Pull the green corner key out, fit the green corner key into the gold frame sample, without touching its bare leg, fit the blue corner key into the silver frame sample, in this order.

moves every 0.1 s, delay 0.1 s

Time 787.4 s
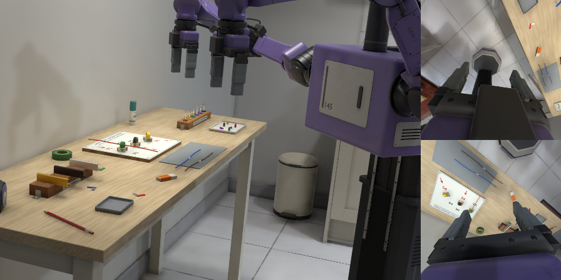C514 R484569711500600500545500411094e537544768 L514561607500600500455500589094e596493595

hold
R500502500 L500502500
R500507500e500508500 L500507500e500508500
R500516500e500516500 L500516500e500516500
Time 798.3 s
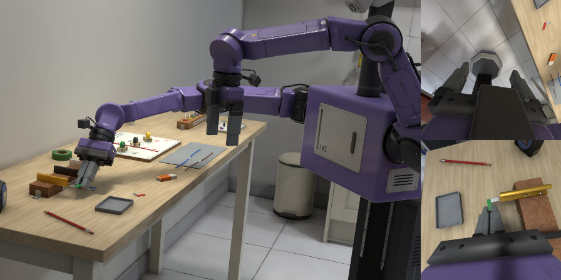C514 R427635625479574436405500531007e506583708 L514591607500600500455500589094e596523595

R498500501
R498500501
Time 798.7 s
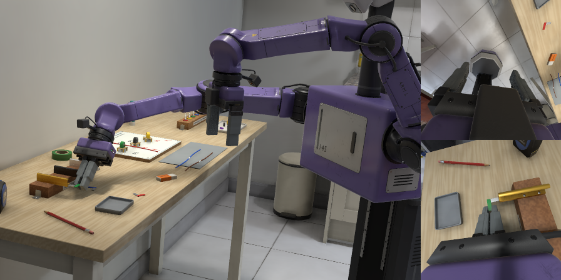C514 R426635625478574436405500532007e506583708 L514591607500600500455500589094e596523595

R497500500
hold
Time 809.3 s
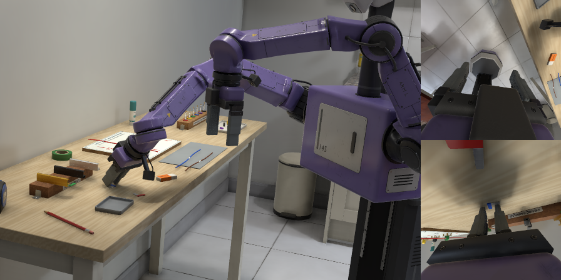C514 R441639653451579536441500419020e513558693 L514591607500600500455500589094e596523595

R498497501489500485500
R498499502487500480500
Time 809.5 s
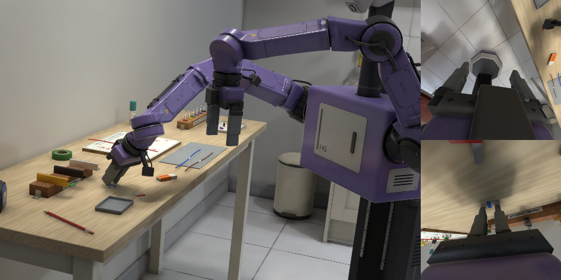C514 R441638653454583533441500419020e513558695 L514591607500600500455500589094e596523595

R498499502485500478500
R498500502484500477500
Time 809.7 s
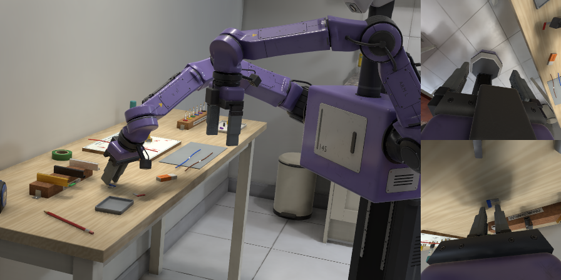C514 R440638653463589527441500419020e512559698 L514591607500600500455500589094e596523595

R498500501484499477500
R499500501484500477500
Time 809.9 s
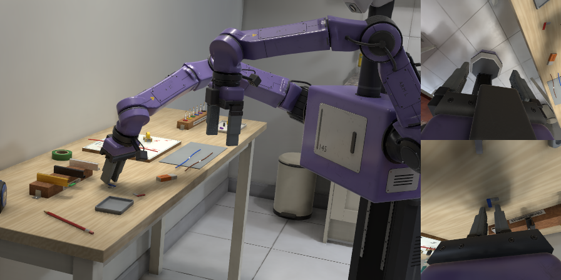C514 R440638654474595519441500419020e511562700 L514591607500600500455500589094e596523595

R499501501485500478500
R499502500488500482500
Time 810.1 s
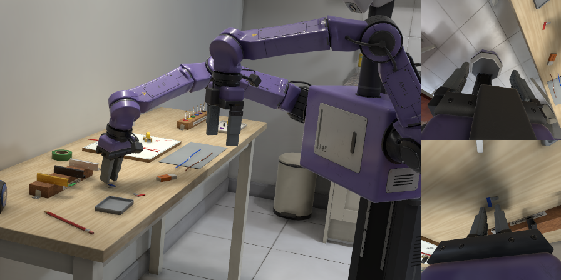C514 R440638654486598511441500419020e510565702 L514591607500600500455500589094e596523595

R500502500490500487500
hold
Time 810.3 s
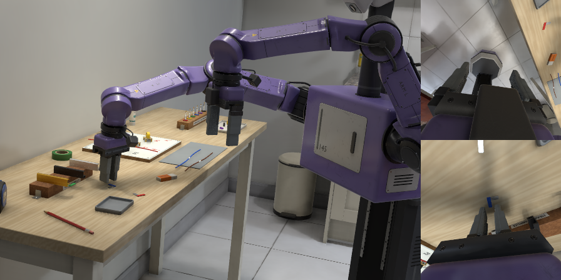C514 R440638654495600504441500419020e509568701 L514591607500600500455500589094e596523595

hold
hold
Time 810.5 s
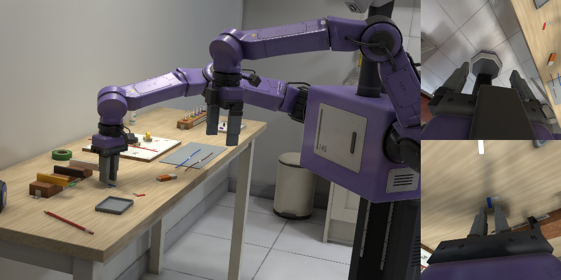C514 R440638654499600500441500419020e508570701 L514591607500600500455500589094e596523595

R500499500
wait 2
R500502500
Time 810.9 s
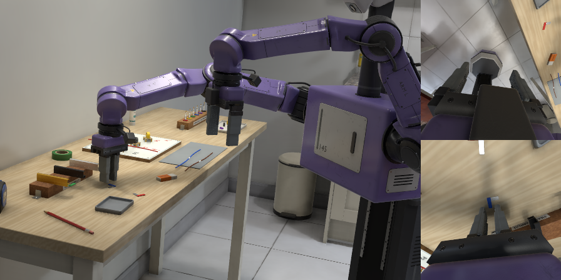C514 R440638654500600500441500419020e508570701 L514591607500600500455500589094e596523595

R500504500
R500507500
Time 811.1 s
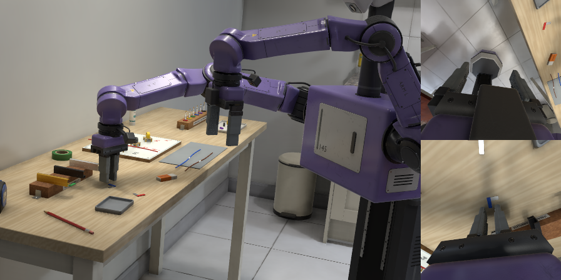C514 R440639654500600500441499419020e508570701 L514591607500600500455500589094e596523595

R500507499
R500506499
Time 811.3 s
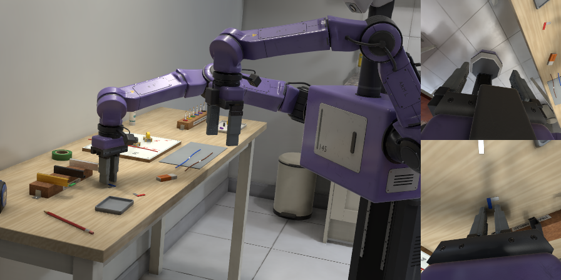C514 R440640654500600500441500419020e508571701 L514591607500600500455500589094e596523595

R500504499
R500503500
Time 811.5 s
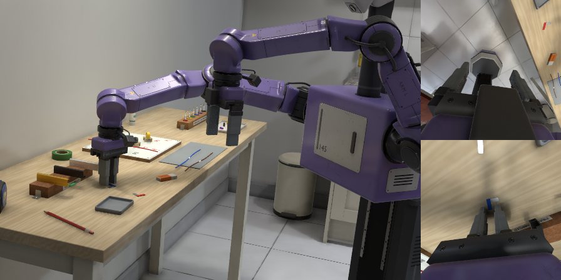C514 R440641654500600500441500419020e508571701 L514591607500600500455500589094e596523595

hold
hold
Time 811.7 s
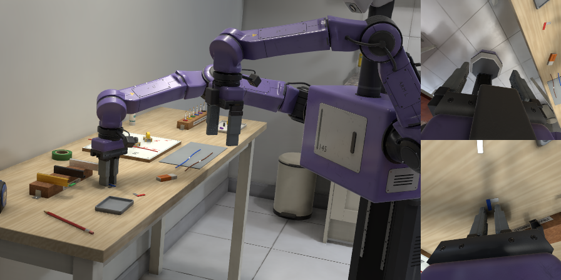C514 R440641654499600500441499419020e508572701 L514591607500600500455500589094e596523595

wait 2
R500501500500500499480
hold
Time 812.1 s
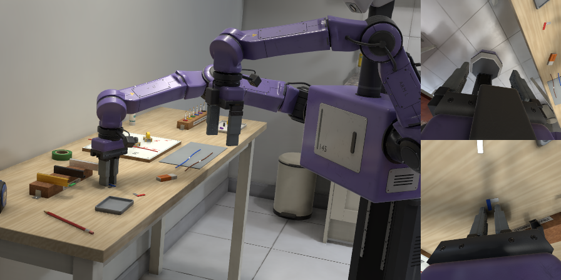C514 R440641654500600500441499419020e508572701 L514591607500600500455500589094e596523595

hold
hold
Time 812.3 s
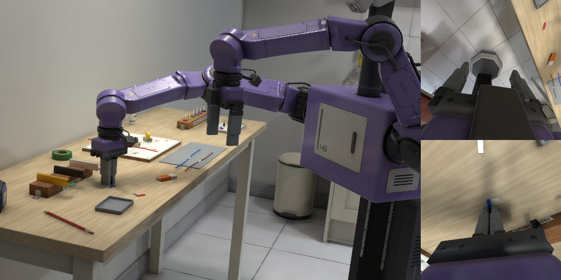C514 R440641654500600500441500419007e508572700 L514591607500600500455500589094e596523595

hold
R500501500
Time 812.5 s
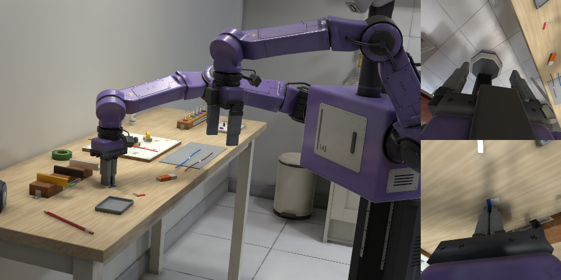C514 R440641654500600500441500419007e508572700 L514591607500600500455500589094e596523595

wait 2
R500497500
R500494500500501500500
R500490500500505500500
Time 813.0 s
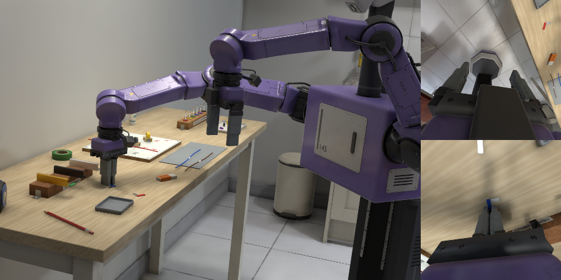C514 R440641654500600500441500419007e508572700 L514591607500600500455500589094e596523595

R501488501500510500500
R502486502500521500500
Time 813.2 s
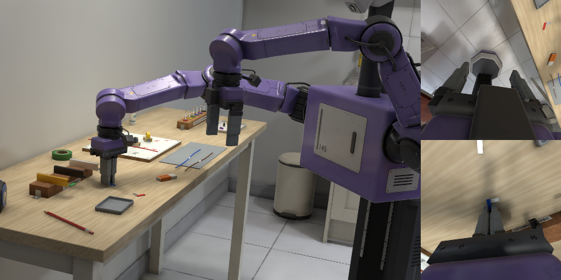C514 R439640654500600500441500420007e508571700 L514591607500600500455500589094e596523595

R503484504500532500500
R505483506500544500500
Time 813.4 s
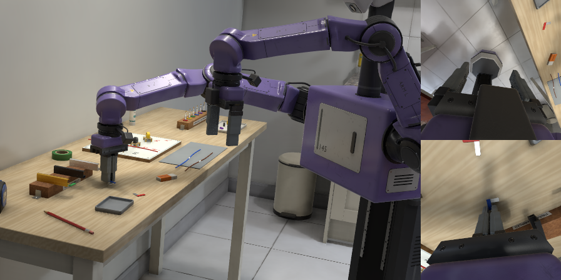C514 R440638654500600500435500424007e508570701 L514591607500600500455500589094e596523595

R507484510500552500500
R508487513500557500500
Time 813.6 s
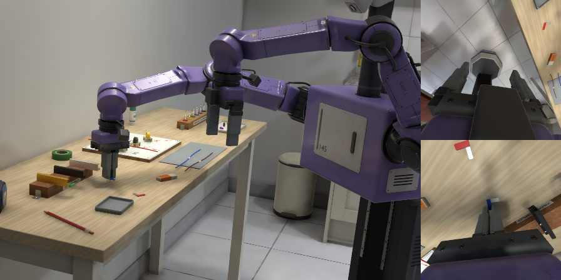C514 R440635655500600500421500439007e509569702 L514591607500600500455500589094e596523595

R509491516500559500500e503482520
R506496518500556500500e502487519
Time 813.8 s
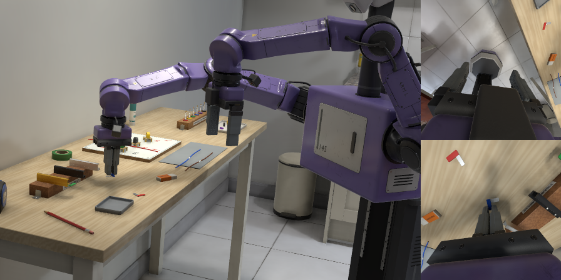C514 R441633656500600500407500463007e509566705 L514591607500600500455500589094e596523595

R503499518500550500500
R499502515500539499500
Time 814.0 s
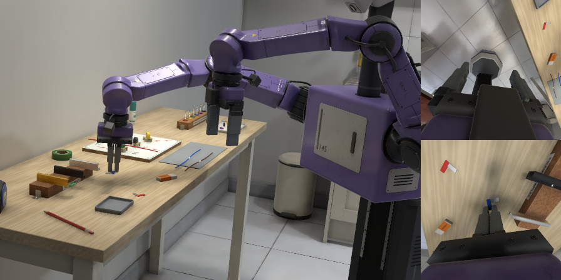C514 R443632659500600500400500493007e510563708 L514591607500600500455500589094e596523595

R495502511500528499500
R493502507500517499500
